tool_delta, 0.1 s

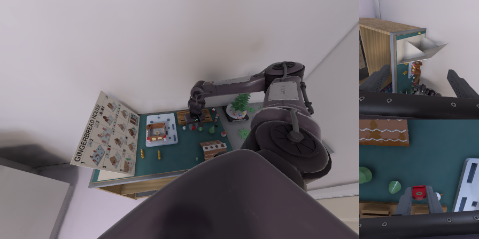R 88 632 432, 0 100 0, -96 0 -29, 26. L -475 349 -179, 4 50 87, -9 -86 50, 110. Base. Head -38 52. Camera 714, 0 79 61, 100 0 0

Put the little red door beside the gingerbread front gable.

R495521466500500479474 L500500500 B500500500
